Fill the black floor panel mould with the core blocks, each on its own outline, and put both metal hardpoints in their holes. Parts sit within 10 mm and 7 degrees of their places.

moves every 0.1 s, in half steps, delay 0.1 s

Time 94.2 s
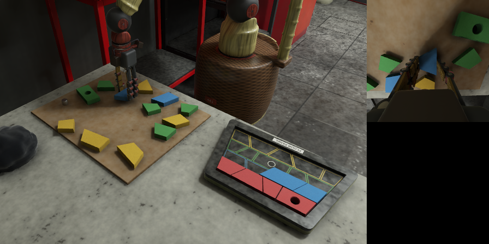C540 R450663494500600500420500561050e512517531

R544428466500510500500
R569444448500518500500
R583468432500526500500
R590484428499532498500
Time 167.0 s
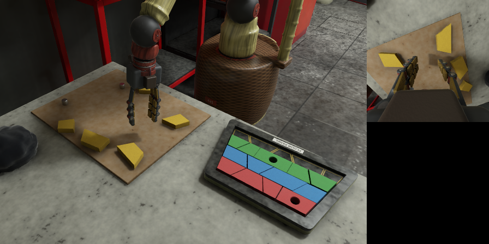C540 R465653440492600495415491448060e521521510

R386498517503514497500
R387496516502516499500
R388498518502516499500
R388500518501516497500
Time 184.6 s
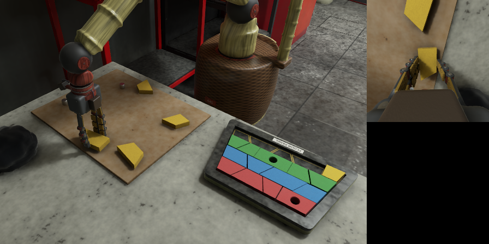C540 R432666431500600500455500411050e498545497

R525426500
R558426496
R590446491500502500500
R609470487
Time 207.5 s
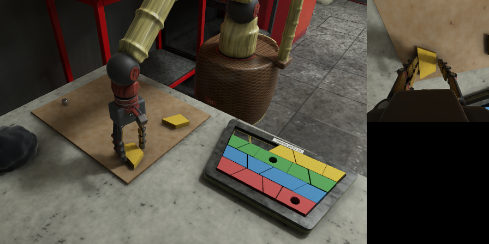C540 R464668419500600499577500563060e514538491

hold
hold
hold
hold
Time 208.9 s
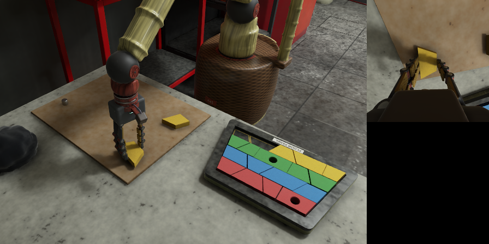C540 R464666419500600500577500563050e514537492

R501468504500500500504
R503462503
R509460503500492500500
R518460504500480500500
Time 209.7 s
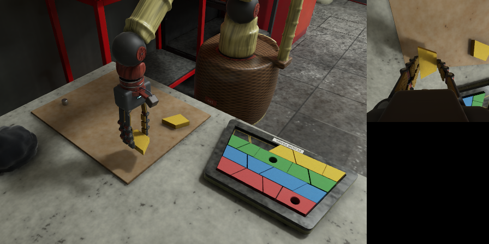C540 R471653420500600500561500579051e521528497

R547486508500460500500
R547490508500462500500
R547492508500462500500
R547494508502460499500
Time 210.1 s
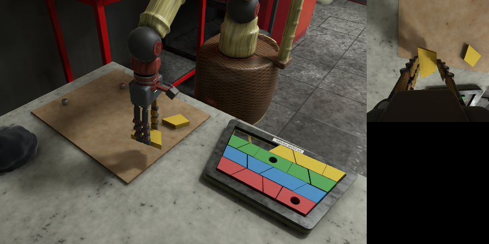C540 R481651421499600500537501593051e527525499

R544494506500460500500
R547496508500462500500
R547496508500462500500
R547496508502460499500
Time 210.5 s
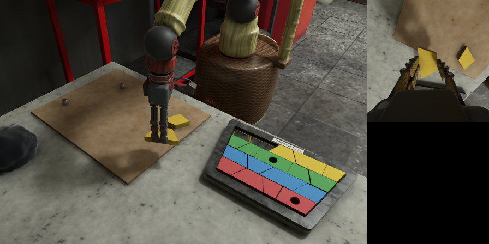C540 R491651422499600500509500600051e532522501

R545496508501460497500
R547498508499460498500
R547498508500462500500
R547496508500462500500
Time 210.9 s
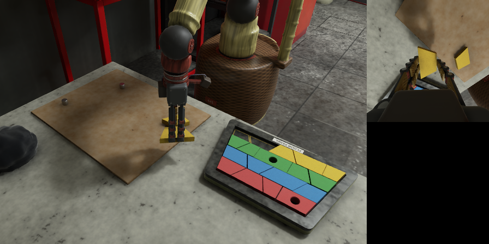C540 R500651423500600500480500598051e536520502

R547496508500460500500
R547496508500460500500
R547496508500462500500
R547496508499462498500
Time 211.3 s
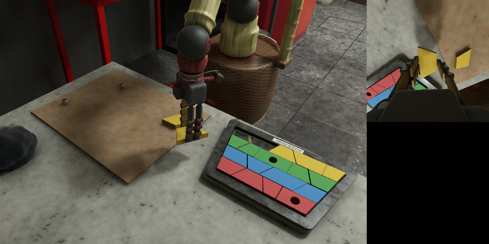C540 R510651424499600500453500588051e541518504

R547498509501460497500
R547496508500460500500
R546496506500462500500
R547498508500462500500
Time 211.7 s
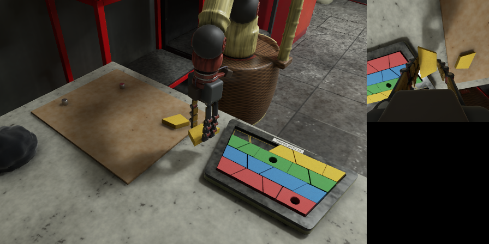C540 R520651425499600500430500572051e545516505

R547496508500460500500
R547496508500460500500
R547496508499462498500
R545498508499462498500
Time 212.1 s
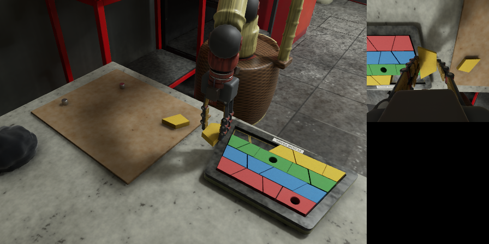C540 R530651426499600500413499549051e549515506

R547496508500460500500
R547498508500460500500
R547498508500462500500
R547500508500462500500
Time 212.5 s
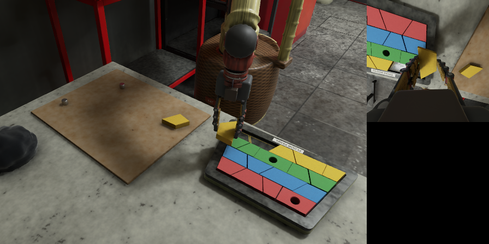C540 R539651427499600500403500522051e553514508

R547500508500460500500
R547500508502460499500
R545500508501462497500
R547502508499462498500
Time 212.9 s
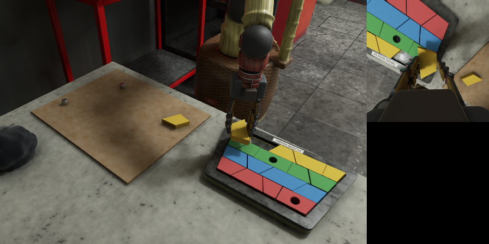C540 R549652428499600500400499494051e557514508

R545504508500460500500
R544504506500460500500
R540506506500460500500
R535508505499462498500
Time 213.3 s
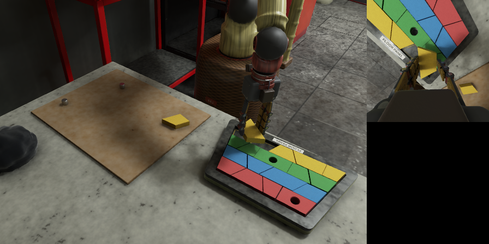C540 R559653429500600500406500466051e561514508

R532508506499462498500
R527508506500460500500
R523506505500460500500
R520506504500462500500
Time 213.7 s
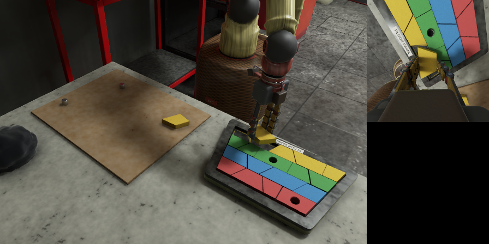C540 R565656430500600500419500441051e563515507

R516506503498464501500
R510504505498466501500
R506502504499472498500
R503500503499482498500
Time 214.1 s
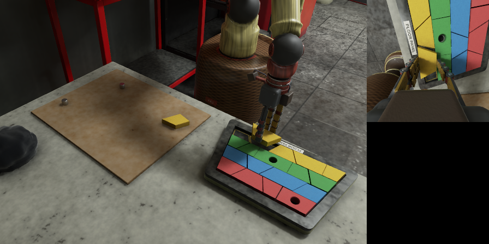C540 R568658430500600500437499422051e564515507

R501498502500492500500
R501496502
hold
hold
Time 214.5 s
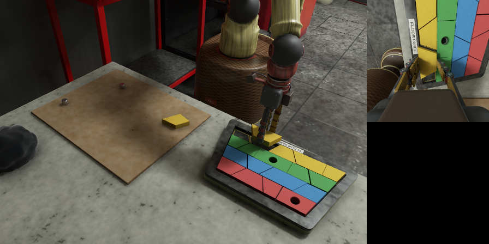C540 R568658430500600500442500419051e564515506

R501502502
R501506502
R501510502
R500510500
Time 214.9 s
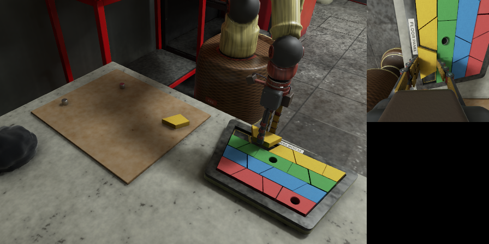C540 R568660430500600500442500419051e565516505

R499510498
R497510497
R498508501497500503500
R501506502493500504500
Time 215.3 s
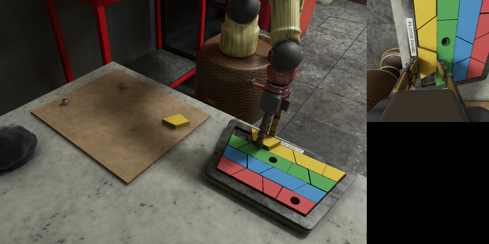C540 R568663430499600500442499419051e565518504

R502502506489498506500
R502502506489498506500
R500502506490500508500
R501500504490502508510
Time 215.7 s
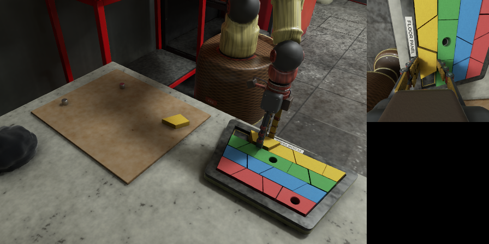C540 R568664430495600492442491419051e566517506

R501500504494500506509
R501498504497500503500
hold
hold
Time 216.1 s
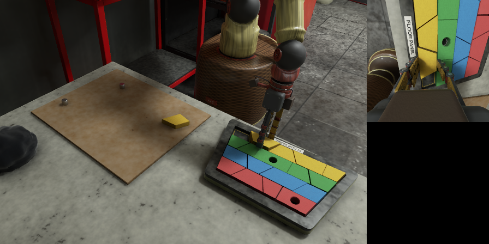C540 R568664430492599489442486419054e567517507

hold
hold
R501494502
R501490502
R499482503
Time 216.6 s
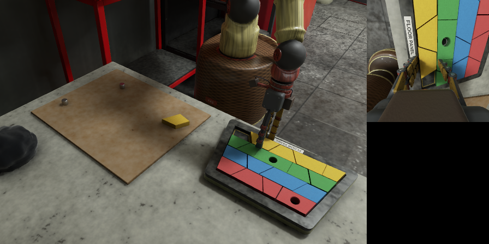C540 R569664430492599489442487419060e567516508

R497476505
R494470506500508500500
R488466508499518498500
R477466512501528497500
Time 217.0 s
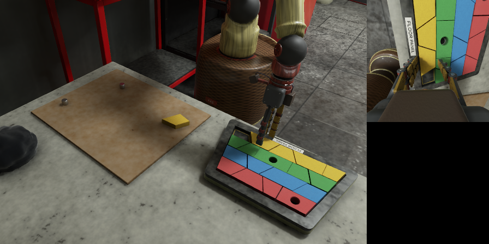C540 R568659431492599489439487422060e566514511

R463468516501536497500
R454476521502538499500
R449482523502538499500
R449486523501538497500
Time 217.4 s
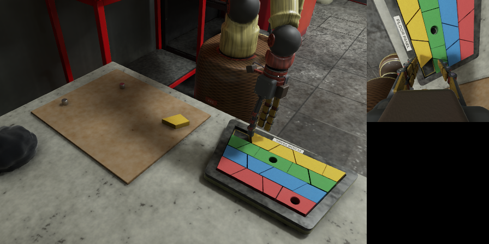C540 R560654434491599493422488439060e563511515

R447490524501540497500
R446494527501538497500
R446496527502538499500
R447496524502538499500
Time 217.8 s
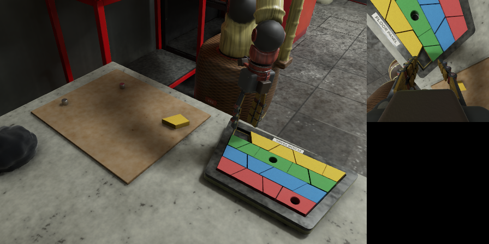C540 R549653439492600496408491463060e559510517

R447496524501538497500
R445496525501538497500
R446496527499538498500
R447498524500538500500
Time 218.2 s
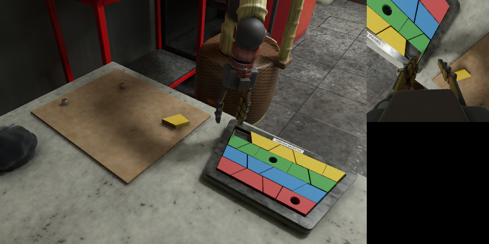C540 R538653443493600499401493490060e554510519

R447498524500538500500
R447498524499538498500
R445498525499538498500
R445500525499538498500
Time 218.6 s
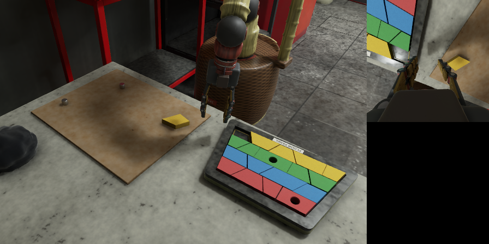C540 R527653448494600501402494517060e550510520

R447500524499538498500
R448502526499538498500
R448504526499538498500
R447508524499538498500
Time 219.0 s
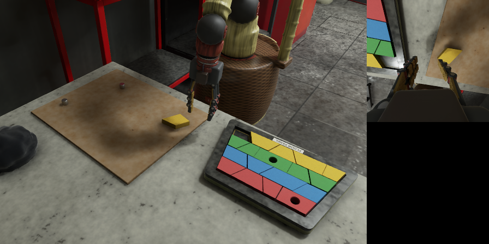C540 R516654453497600501410496544060e545510521

R451510523499538498500
R454510521498538501500
R460510520498538501500
R468512517497538499500
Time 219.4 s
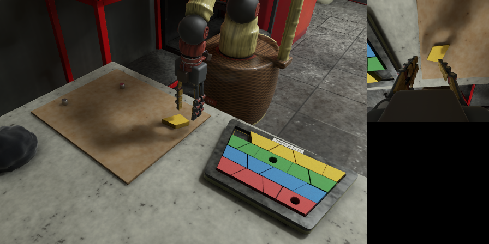C540 R505656457498600501426498567060e540512521

R473514513497538499500
R480512511499536498500
R484508509499534498500
R489504506498526501500
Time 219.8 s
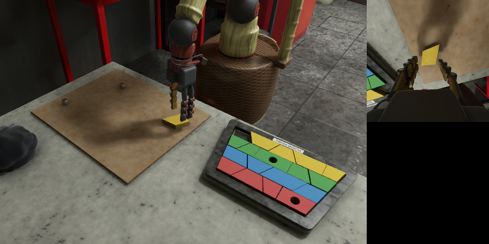C540 R500660459500600501446499584060e537513520

R495502504498518501500
hold
R499498503
hold
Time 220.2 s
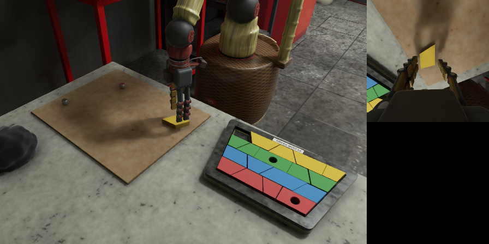C540 R499661459500600500456500590060e537514520

hold
R499506503
R499516503
R501526504
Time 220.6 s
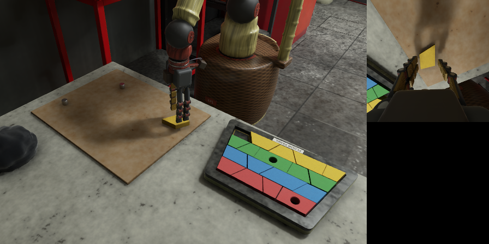C540 R499662459500600500456500590060e536514519

R501528502
R501524502
R499514503
R499504503
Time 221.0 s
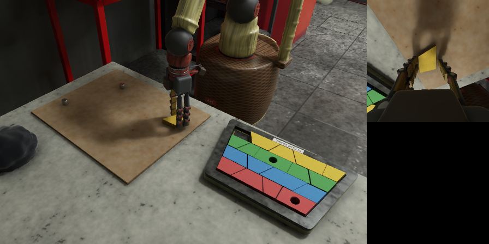C540 R499668459500600500456500590060e534517516

hold
hold
R501496502500500500485
hold
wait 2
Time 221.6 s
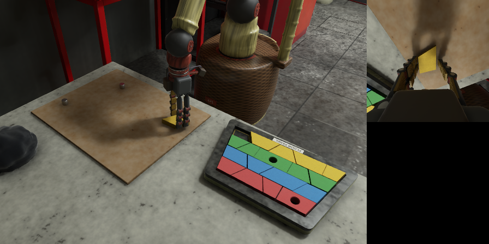C540 R499668459500600500456500590058e534517516

hold
hold
hold
R499498504498500501492
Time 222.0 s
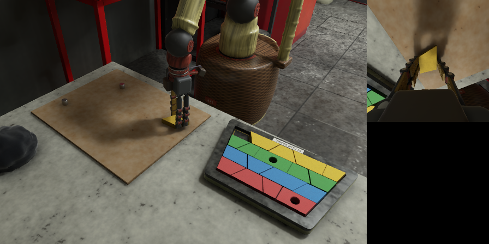C540 R499668459500600500456500590051e534517516

hold
R501496502
R501492502
R501486502
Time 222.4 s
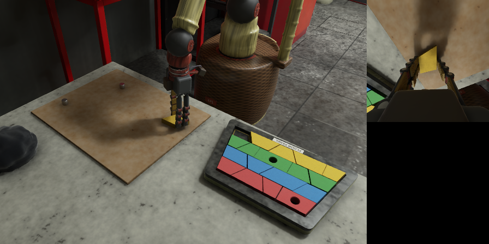C540 R499668459500600500456500590050e534517516

R499480503500500500504
R499476503
R501474502
R501470502
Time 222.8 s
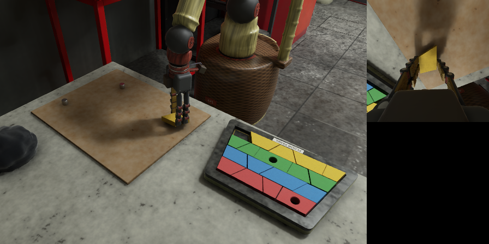C540 R499664459500600500455500590050e536515518

R504466501500496500500
R510462499500486500500
R520462497500476500500
R528466495500468500500
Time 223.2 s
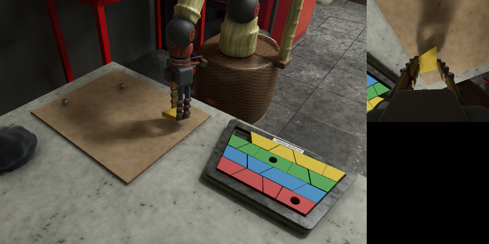C540 R501658459499600500450500587051e539512522

R533472491502464499500
R537478490502462499500
R538482487500462500500
R540486489499462498500
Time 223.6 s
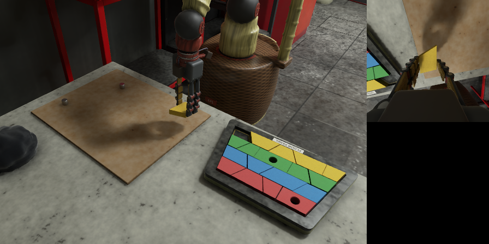C540 R508653457499600500429499571051e543510524

R542488488499462498500
R543492490500462500500
R542494488500462500500
R542496488500462500500
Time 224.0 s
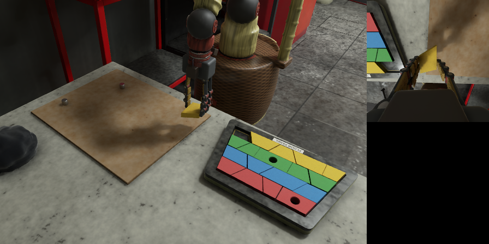C540 R517651454499600500413499549051e547509524

R542496488499462498500
R543498490499462498500
R543498490499462498500
R542498488500462500500
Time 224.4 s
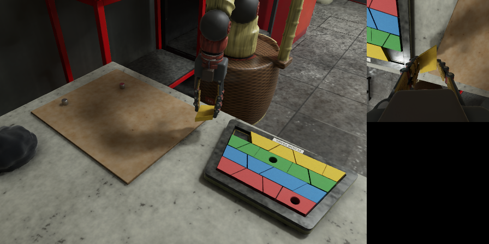C540 R525651451500600500403500523051e550509523

R542498488500462500500
R542500488500462500500
R540502489499462498500
R540502489499462498500
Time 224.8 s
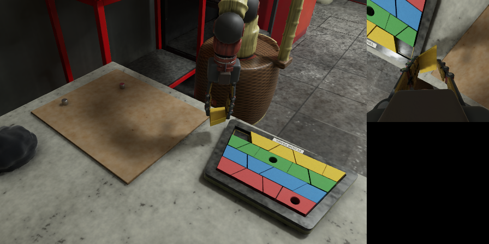C540 R534652448499600501400499495051e553509521

R540504489497462499500
R540506489498462501500
R537506492500462500500
R533506491500462500500
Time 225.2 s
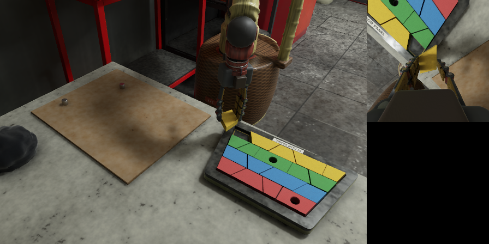C540 R543653445499600500405499468051e555510519

R529508492499462498500
R525508494499462498500
R522508495500462500500
R518506496500462500500
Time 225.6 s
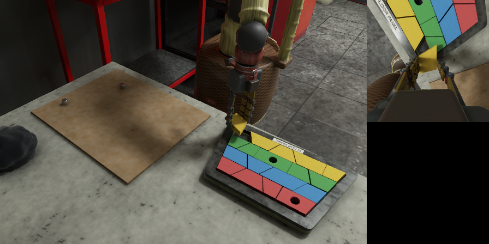C540 R549656443500600500418500443051e557511516

R515506499500462500500
R511504501498464501500
R506504500498470501500
R504502501500480500500
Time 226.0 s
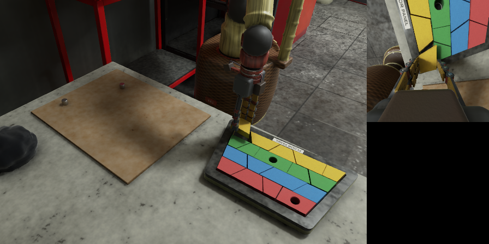C540 R551657442499600500436499423051e558512515

R503500501500488500500
hold
hold
R499500504
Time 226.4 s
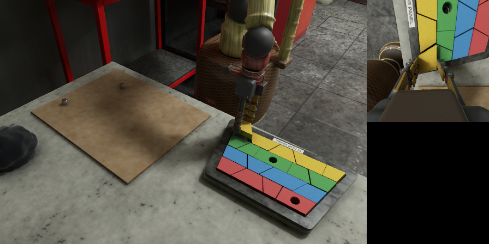C540 R552658442499600500442499419051e558512515

R499506503
R501512502500498500500
R500512500
R501510497
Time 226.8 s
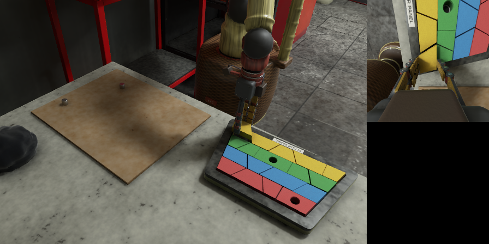C540 R552660442499600500442500418051e558513513

R502508493
R503508495496500501500
R502506499491500505500
R502502506489500506500
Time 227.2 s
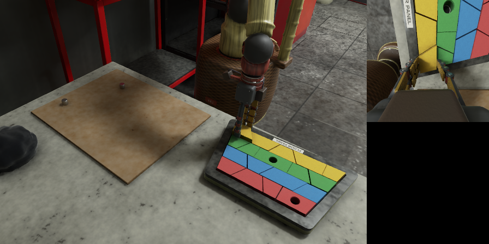C540 R552663441499600499443498418051e558514512

R503500508491500505500
R501502508492500507500
R501502504490500508510
R501500504491500505508
